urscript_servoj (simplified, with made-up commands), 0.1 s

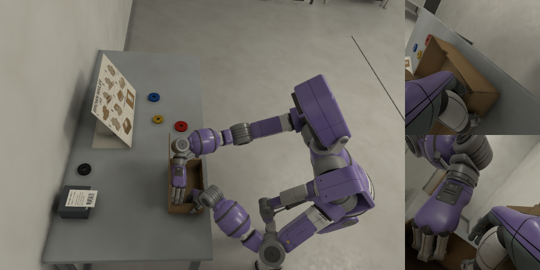R joints 90 2 -31 41 86 -74 -78, 634 71 874, 7 42 -91, 0 91 42, 37, tips 15 21 124, 21 72 125, 4 72 125, -13 73 122. L joints 78 29 -48 92 56 -79 -57, 575 97 815, 38 26 -89, 2 96 29, 4, tips 16 -39 123, 20 -58 124, 4 -57 123, -13 -53 120. Torso joints 375. Base. Camera 684 690 2054, -11 -63 -77, -99 4 11
right: servoj([1.5795, 0.0267, -0.5449, 0.7180, 1.4980, -1.2868, -1.3541])
right: rq_move(158)
right: set_thumb([0.015, 0.021, 0.124])
right: set_index([0.021, 0.072, 0.125])
right: set_middle([0.004, 0.072, 0.125])
right: set_ring([-0.013, 0.073, 0.122])
left: servoj([1.3615, 0.4984, -0.8335, 1.6102, 0.9773, -1.3715, -0.9948])
left: rq_move(245)
left: set_thumb([0.016, -0.039, 0.123])
left: set_index([0.020, -0.058, 0.124])
left: set_middle([0.004, -0.057, 0.123])
left: set_ring([-0.013, -0.053, 0.120])
set_torso([0.375])
set_base([0.000, 0.000, 0.0000])

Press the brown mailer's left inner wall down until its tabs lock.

right: servoj([1.5849, 0.0225, -0.5444, 0.7041, 1.4987, -1.2864, -1.3609])
right: set_middle([0.003, 0.072, 0.126])
left: servoj([1.3565, 0.5001, -0.8350, 1.5963, 0.9805, -1.3657, -1.0078])
left: rq_move(255)
left: set_thumb([0.019, -0.073, 0.104])
left: set_index([0.020, -0.040, 0.116])
left: set_middle([0.005, -0.050, 0.120])
left: set_ring([-0.012, -0.050, 0.119])
set_base([0.000, 0.000, -0.0001])
